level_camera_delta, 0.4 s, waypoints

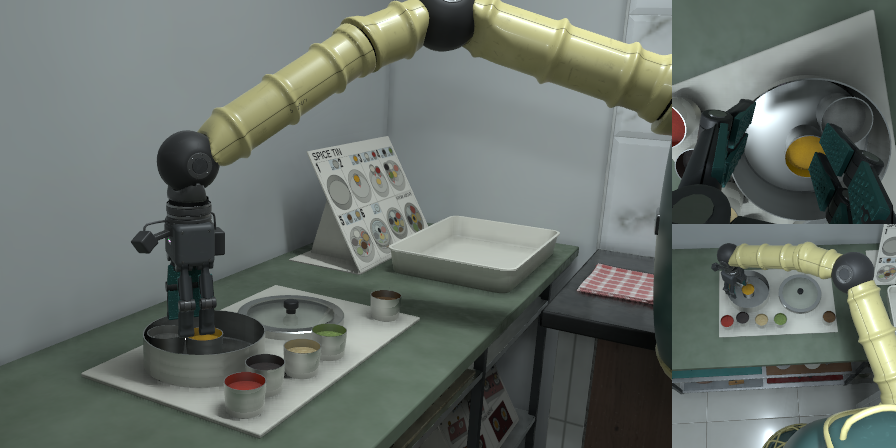R -201 395 1030, 0 100 0, -41 0 91, 63. Base. Camera 498, 1 23 97, 100 -4 0

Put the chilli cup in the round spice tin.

R559502424499451499500 B500500500
